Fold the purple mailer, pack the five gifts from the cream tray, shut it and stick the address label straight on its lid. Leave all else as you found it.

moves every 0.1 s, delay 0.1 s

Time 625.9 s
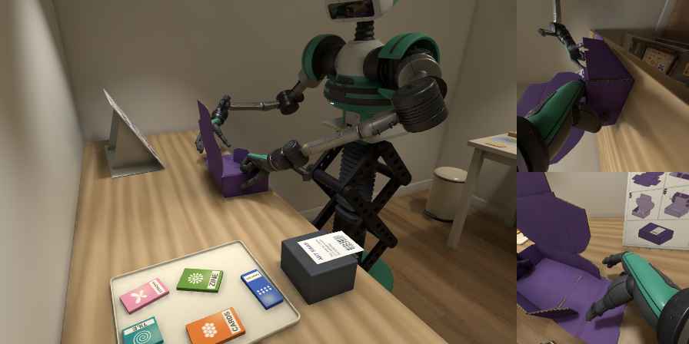C523 R455603552534571438412500452096t515487623i524606624m506606625r490539569l478539561e535573632 L488609477429570487528511405003t515462622i524444623m509444623r490456557l478458551e589535423

R506507486500497500500r500500498l500500499
R510509482500497500500r500501499l500499500
R512508485
R515505492
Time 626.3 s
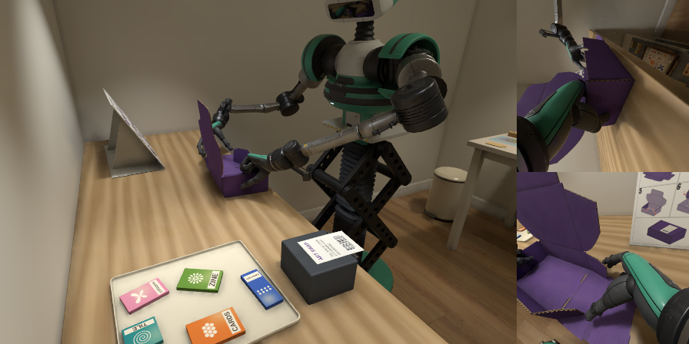C523 R460606546536571439414500449096t515488623i524606624m506606625r490540567l479539560e535575630 L488609477429570487528511405003t515462622i524444623m509444623r490456557l478458551e589535423

R517502499499501500500
R514500502500502500500
hold
hold
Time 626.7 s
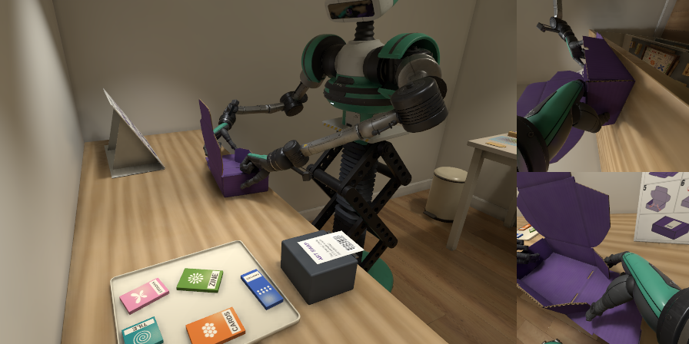C523 R465606546535571439413500451096t515487623i524607624m506606625r490540567l479539560e540575633 L488609477429570487528511405003t515462622i524444623m509444623r490457556l478458551e589535423

R500501499i500498501
R500501499
hold
Ri500497501
R499501499
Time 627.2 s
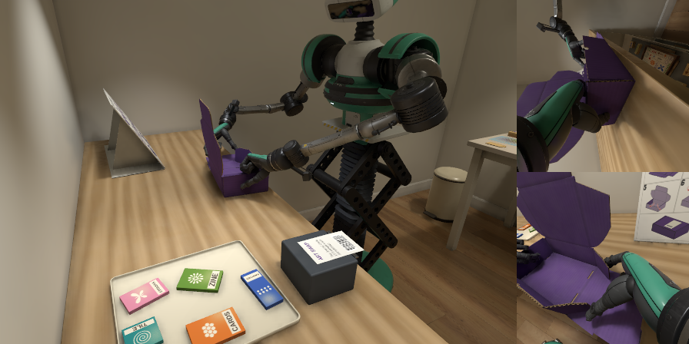C523 R465607546535571439413500451096t515487623i524606624m506606625r490540567l479539560e540575633 L488609477429570488528511405003t515462622i524444623m509444623r490457556l478458551e589535423

R499502499
hold
hold
hold
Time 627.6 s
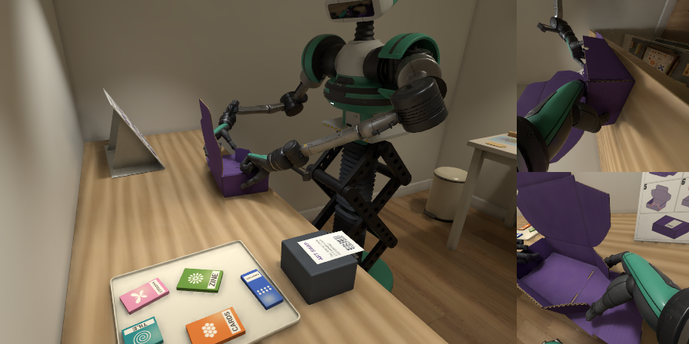C523 R465607546535571439413500451096t515487623i524606624m506606625r490540567l479539560e540575633 L488609477429570488528511405003t515462622i524444623m509444623r490457556l478458551e589535423

R504500498500503500500t500509502i500496501m500495500
R508500497500506500500i500497501m500489500
R509501495500507500500
R508501493500508500500m500495500
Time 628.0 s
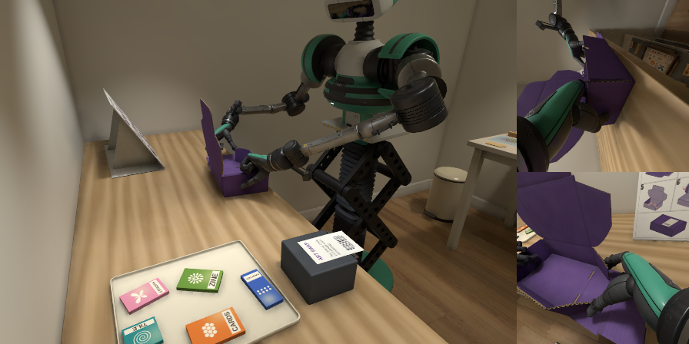C523 R467607545530571436410500457091t515495624i523605624m506597625r490540567l479539560e544575635 L488609477429570488528511405003t515462622i524444623m509444623r490457556l478458551e589535423

R506500492500508500500m500498500
R505500491500507500500
R504500490500506499500
R504500489500505499500t500499500
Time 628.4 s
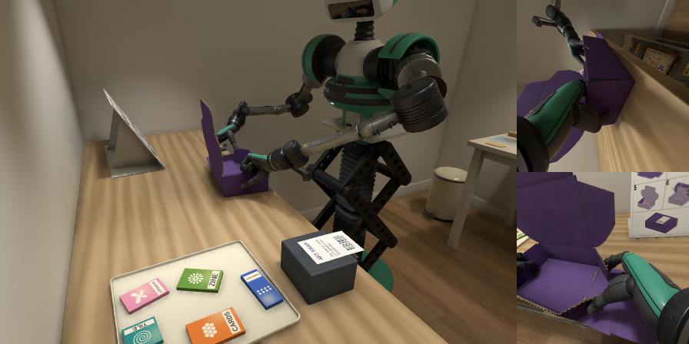C523 R469607541522571433405500469087t514497626i523604625m506595625r490540567l479539560e548577634 L488609477429570488528511405003t515462622i524444623m509444623r490457556l478458551e589535423

R504500488500503500500t501503501i501494502m500496500r500500499l500501499
R505500486500502500500r500500498l500501498
R506500483t501504501i501494501r500500497
R507500480500500500500t501504501l500500498
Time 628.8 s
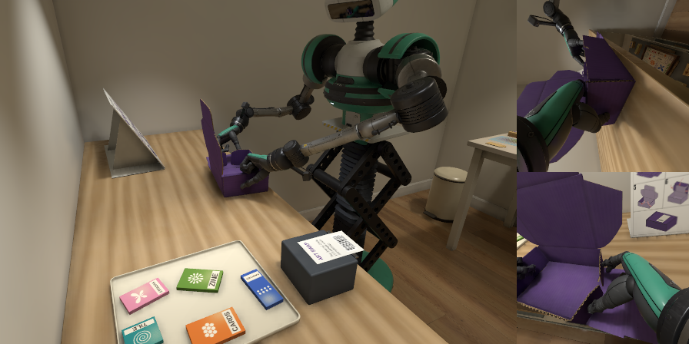C523 R471607536520571432404500472081t514500626i523599626m506591625r490540565l478540558e549580631 L488609477429570488528511405003t515462622i524444623m509444623r490457556l478458551e589535423

R507501479t501504501i501497501m500498500r500500498
R507501479t502506501i501497501
R507500480t502506501i500497501m500498500r500501498l501500499
R506500482t502505500i500497500m500498500
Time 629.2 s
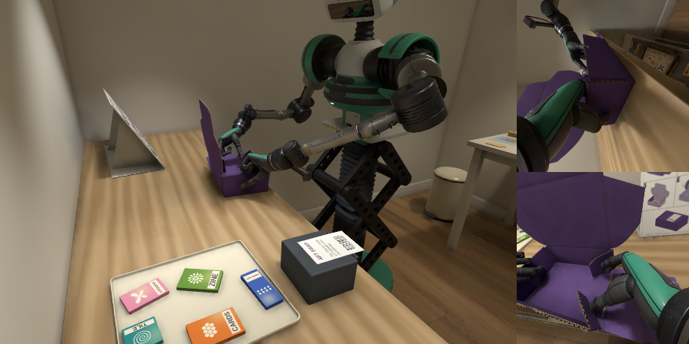C523 R474607528520571432404500471071t514506627i523595627m506589625r490540563l478539557e549583626 L488609477429570488528511405003t515462622i524444623m509444623r490457556l478458551e589535423

R504500484t501504500i500498500m500498500
R504500486t501504500i500498500m500498500l500500499 Lt505465481i497514494m496516491r500500499
R502500491t501504500i500497500m500498500r500500499
Rt501505499m500498499l500501499
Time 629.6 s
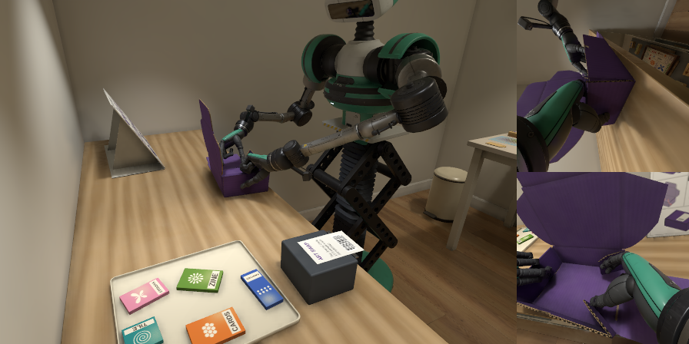C523 R476607522520571432404500471062t515512627i523591627m506587625r490541561l479540556e549585623 L488609477429570488528511405003t515462622i524444623m508444623r490456556l478458551e589535423

Rt501505499i500497500m500498500r500500498l500501499
Rt501505499i500497500m500498500r500501498l500501498
Rt501505499i500496499r500501498l500501498
Rt500498499i501499499m500502500r500501497l500501498
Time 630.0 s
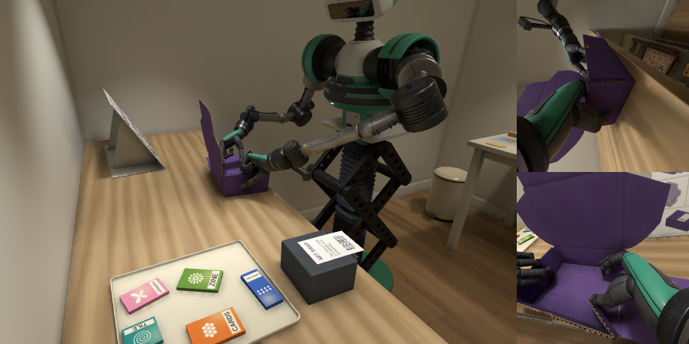C523 R476607522520571432404500471050t516520626i523585627m506585625r490542559l478541553e549585622 L488609477429570488528511405003t515462623i525444623m508444623r490456556l478458551e589535423

Rt500492500i501503499m500504500l500501498
Rt499488500i501506499m500506500r500501498
Rt500489500i500506499m500505500
Rt500491499i500505499m500504500r500500501l501499501
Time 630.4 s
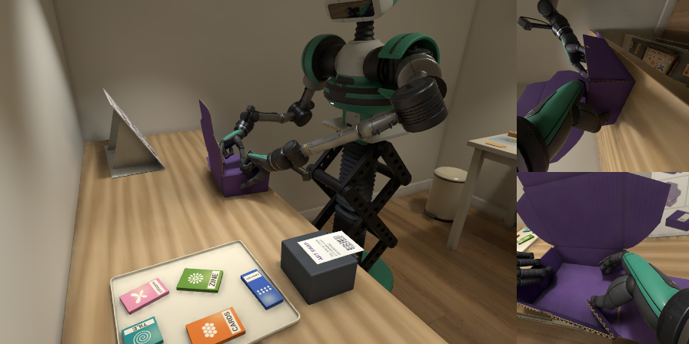C523 R476607522520571432404500471066t515509626i523590626m506591625r490543557l478542552e549585623 L488609477429570488528511405003t515462623i525444623m508444623r490456556l478458551e589535423

Rt500492499i500504500r500499502l501499502
Rm500502500r500499503l501499503
Rt500495500r500499503l500499503
Rt500496500i500502500r500499503
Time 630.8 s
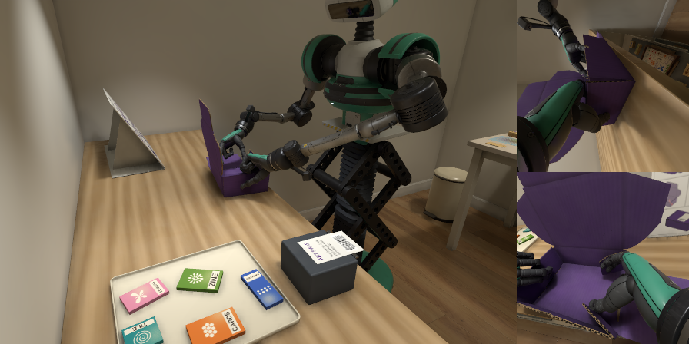C523 R476607522520571432404500471074t515504625i523592626m506593625r490542560l479540555e549585622 L488609477429570488528511405003t515462623i525444623m508444623r490456556l478458551e589535423

Rm500501500r500499503l500499502
hold
Rl501500502
Rt500498499m500501500r500500501
Rl500500501
Rr500500501
R499501501t500498500
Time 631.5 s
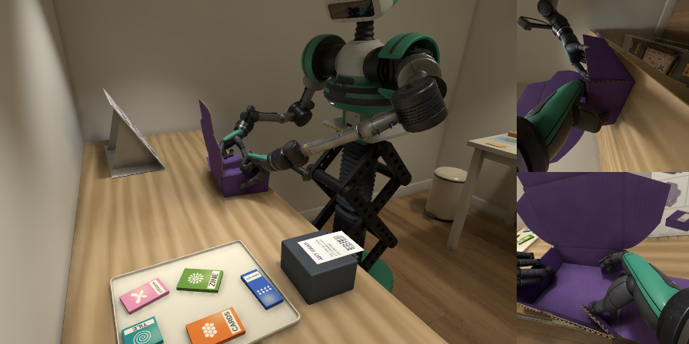C523 R476607522520571432404500471077t515502624i523593626m506594625r491541564l479540558e549585622 L488609477429570488528511405003t515462623i525444623m508444623r490456556l478458551e589535423

R497501508
R494501516
R493500519
R493500518
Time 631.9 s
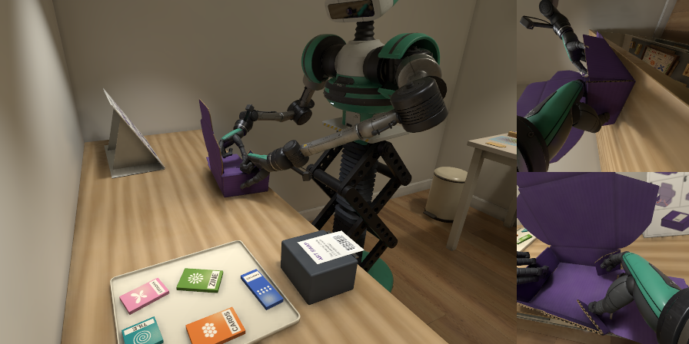C523 R474607528520571432404500471078t515501625i523593626m506594625r491541564l478539558e549583627 L488609477429570488528511405003t515462623i525444623m508444623r490456556l478458551e589535423

R494500517r500500501
R494500516500501500500 Lt506465481i496515493
R494500514
R495499513l500500501
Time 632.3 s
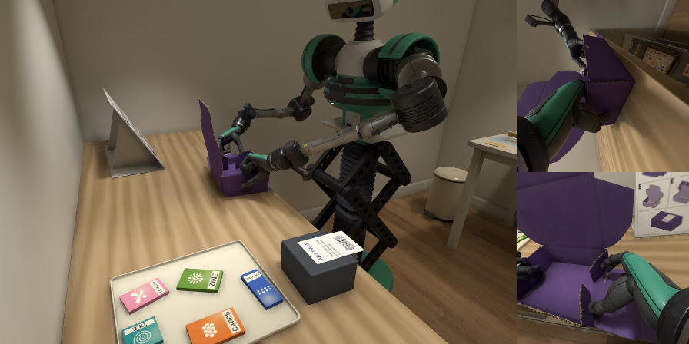C523 R472607536519571432404500472079t515500625i523593626m506594625r491540565l478539558e549580631 L488609477429570488528511405003t515462623i524444623m508444623r490456556l478458551e589535423

R496496512498499500500
R496493509495498500500t500498500i500501499r500500501l500500501
R497488506491498500500
R498485503487498500500t500499500
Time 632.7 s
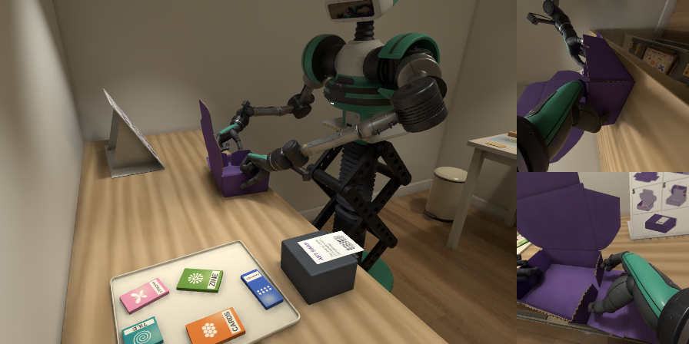C523 R471603539521566427405497470081t515499624i523594625m506594625r491540566l478539559e550578634 L488609477429570488528511405003t515462623i524444623m508444623r490456556l478458551e589535423

R500483499485497500500
R501484495484497499500
R502488491483498498500
R504494486483498497500
